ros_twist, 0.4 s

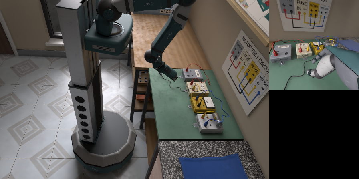R 429 91 922, 19 47 -86, 89 -45 -5, 14, tips 15 26 125, 15 68 126, 7 43 74. Base. Camera 303 -863 1762, -7 68 -73, 98 19 8

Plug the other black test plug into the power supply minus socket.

twist: {linear: {x: -0.101, y: 0.205, z: -0.097}, angular: {x: -0.28, y: -0.02, z: 0.91}}
gripper: {position: 0.014}
thumb: {thumb_x: 0.000, thumb_y: 0.000, thumb_z: 0.000}
index: {index_x: 0.000, index_y: 0.000, index_z: 0.000}
middle: {middle_x: 0.000, middle_y: 0.000, middle_z: 0.000}
cmd_vel: {linear: {x: 0.000, y: 0.000}, angular: {z: 0.000}}
